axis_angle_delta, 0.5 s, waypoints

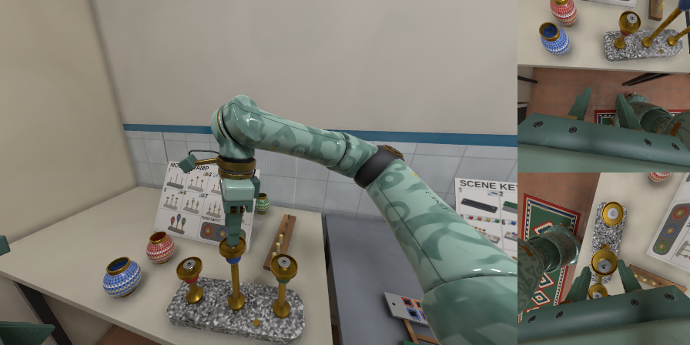R 471 -181 249, 5 11 -99, 94 -35 1, 48. L 484 97 180, 23 -45 -86, -89 -46 0, 45. Base. Head -36 20. Camera 202 -55 481, 76 -55 -34, -59 -81 0

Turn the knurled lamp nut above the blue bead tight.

right position: 0.1 -0.1 0.3; rotation: -0.91 0.37 0.20 7.1
left position: 0.0 0.0 0.0
base: 0.0 0.0 0.0
head: 0.1 0.0
